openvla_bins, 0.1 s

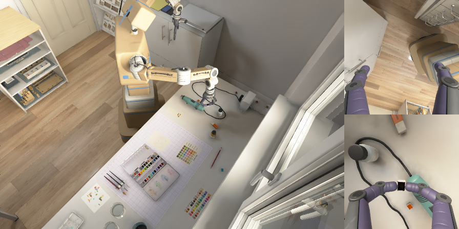R 261 -66 1651, 2 65 76, -97 20 -15, 13, tips 0 -16 130, 0 14 131. L 36 -699 1912, -2 55 84, -21 81 -54, 126, tips 0 75 146, 0 -74 147. Base. Camera 1406, 2 -55 -84

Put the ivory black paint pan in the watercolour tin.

122 141 119 128 122 118 20 128 128 128 128 128 128 128 128 128 128 128 128 255 128 128 128 128 128 128 128 128 128
